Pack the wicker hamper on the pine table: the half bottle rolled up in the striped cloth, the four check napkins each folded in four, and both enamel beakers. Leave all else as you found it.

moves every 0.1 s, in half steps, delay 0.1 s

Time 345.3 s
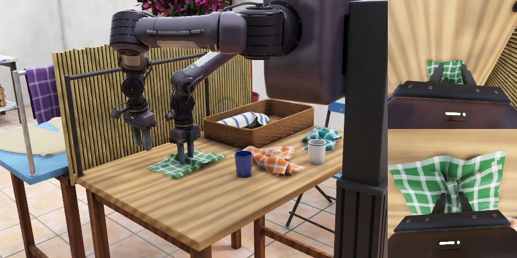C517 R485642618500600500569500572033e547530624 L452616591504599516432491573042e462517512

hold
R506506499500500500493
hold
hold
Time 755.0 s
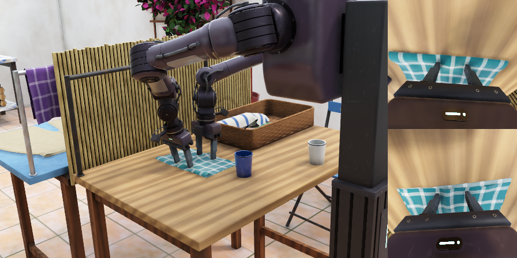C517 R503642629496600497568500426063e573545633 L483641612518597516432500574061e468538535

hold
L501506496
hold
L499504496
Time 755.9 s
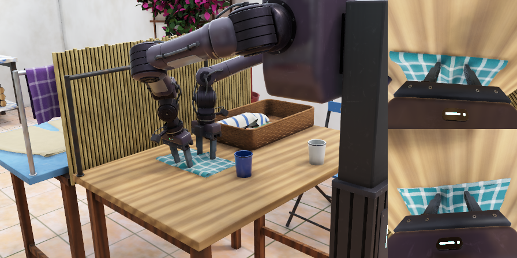C517 R503642629496600497568500426058e573545633 L483641612518597517432500574058e468538535

R501508498500500500494 L499506496500500500494
hold
hold
R501506498
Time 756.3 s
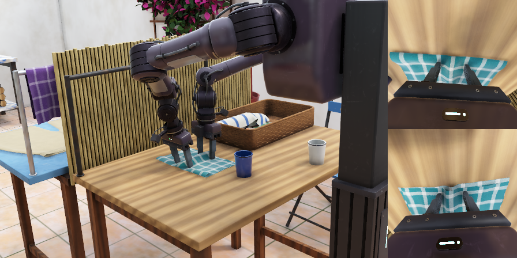C517 R503642629496600497568500426053e573545633 L483641612518597517432500574058e468538535

hold
hold
R501508498500500500495 L501506496500500500494
hold
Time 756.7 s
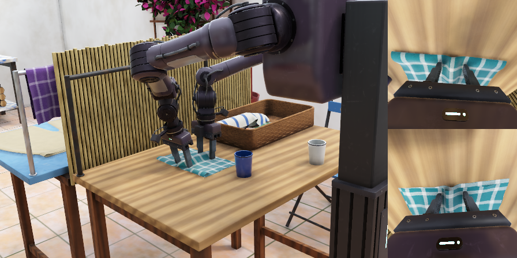C517 R503642629496600497568500426052e573545633 L483641612518597517432500574048e468538535

L499504496
R501506498 L499506496
hold
hold
R502508500500500500494 L499506496500500500495
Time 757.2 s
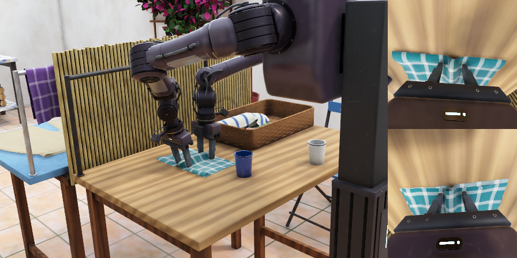C517 R503642629496600497568500426048e573545633 L483641612518597517432500574047e468538534

hold
L499508496
R503506497
L499508496498498500490
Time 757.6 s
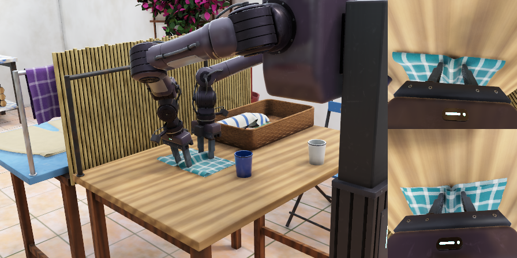C517 R503642629496600497568500426042e573545633 L483641612518597517432500574044e468538535

R502508500
R502508500500500500495 L501506496500500500504
hold
R501508498500500500495
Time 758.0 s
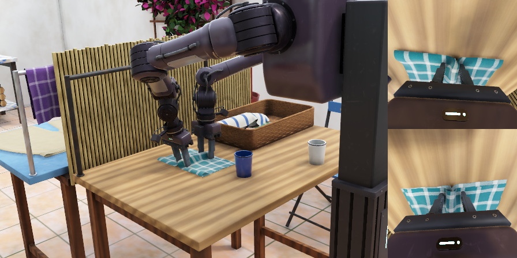C517 R503642629496600497568500427042e573545633 L483641612518597517432500573034e468538535

hold
R504506499
hold
R502508500500502500494 L499508496500500500492
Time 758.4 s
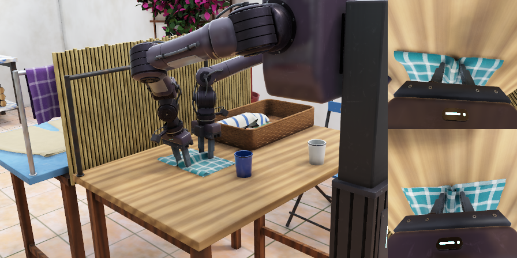C517 R503642629496600497568500427037e573545633 L483641612518597517432500573038e468538535

L499506496
R504508499500500500500
hold
hold
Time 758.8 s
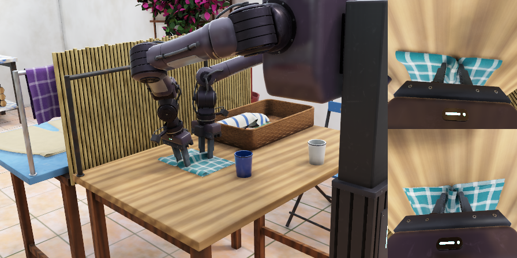C517 R503642629496600497568500426032e574545633 L483641612518597517432500573031e468538535

L501508496
R502508500500500500494 L501508496500500500496
hold
L499506496
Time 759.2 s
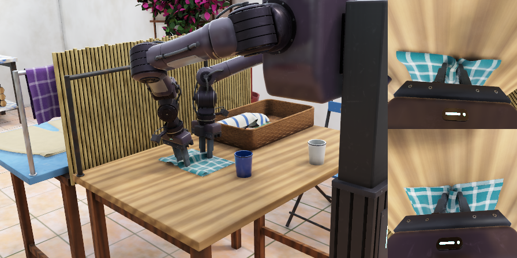C517 R503642629496600497568500426027e574545633 L483641612518597517432500573027e468538535

hold
R502510500500500500494 L499508496498500500493
hold
R503508497
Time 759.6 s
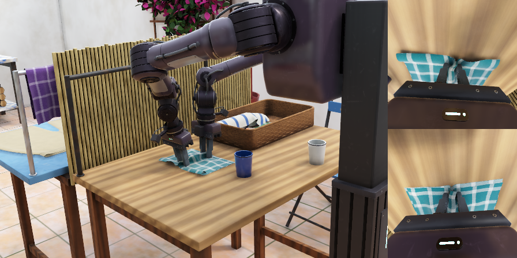C517 R503642629496600496568500426022e573545633 L483641612518597516432500573021e468538535

hold
R502508500500500500494 L500506494500500500494
hold
hold
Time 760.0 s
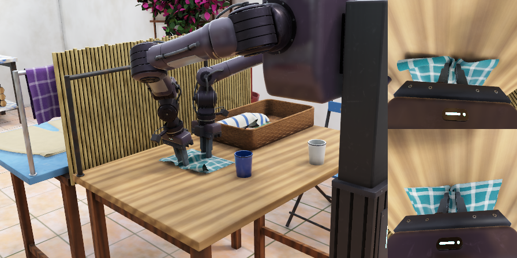C517 R503642629496600496568500426016e574545633 L483641612518597517432500573016e468538535

hold
R502508500500500500494 L501506496500500500494
hold
hold
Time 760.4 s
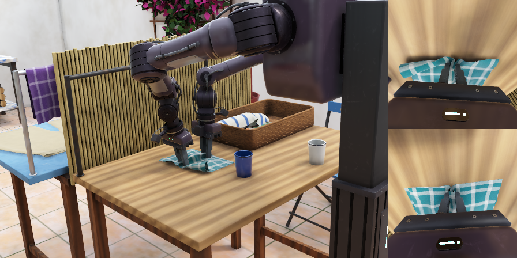C517 R503642629496600496568500427014e574545633 L483641612517597517432499573014e468538534

hold
R502508500500500500493 L499508496498500499493
hold
R502506500500500500493 L501506496500500500495
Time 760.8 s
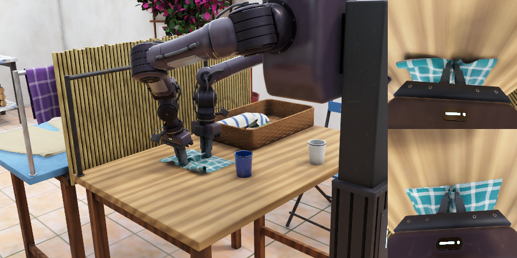C517 R503642629496600496568500427013e574545633 L483641612518597516432500573010e468538535

R502508500502500500493 L500506494500500500495
L500508494
hold
hold
R504508499500500498490
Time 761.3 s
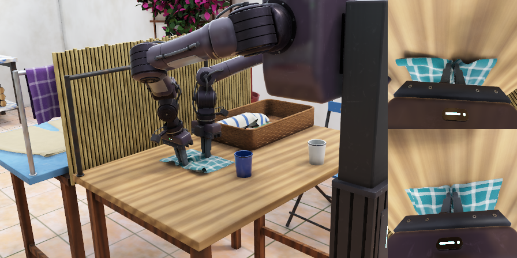C517 R503642629496600497568501427005e573545633 L483641612518597517432500573009e468538535

hold
hold
R504498499500500500500 L501498496
R504488499 L500488494
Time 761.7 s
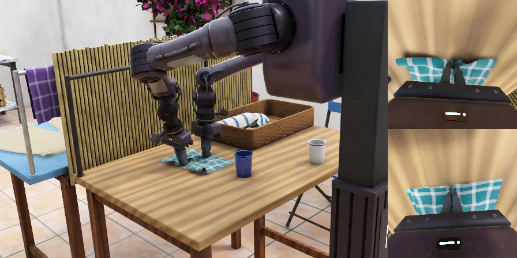C517 R503642629496600497568500427003e573545633 L483641612518597517432500573009e468538535

R502470500 L501472496
R500456500 L501458496500500502500
R502454500502500501500 L501452498
R501454498 L501452496502500501500
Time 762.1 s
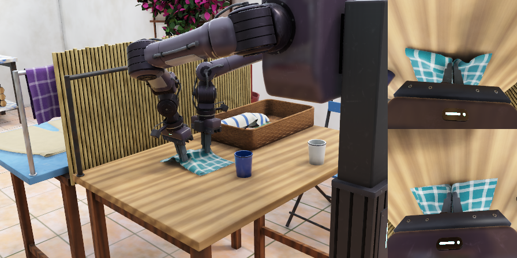C517 R503636630496600497568500427003e575542635 L483636612517597517432500573003e466535533

R502454500502500501500 L501452498
R502454500502500501500e503472512 L501454498502500501500
R500454500504500501500e501460512 L502454500505500503500
R502454500504500501500e499456511 L501452498
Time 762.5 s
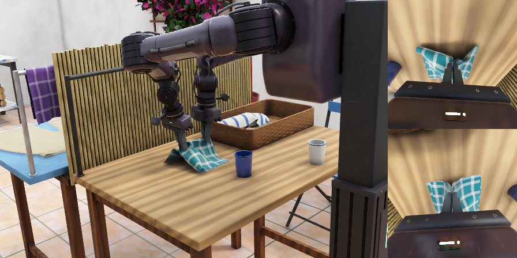C517 R503626630494600498568503427003e577537639 L483625612516597518432497573003e464531530

R502454500505500503500e501456510 L500452498502500501500
R502454500e504456509 L502452500505500503500
R502456501504500501500e501458506 L504454499505500503500
R503456503505500503500e506454507 L503454503505500503500
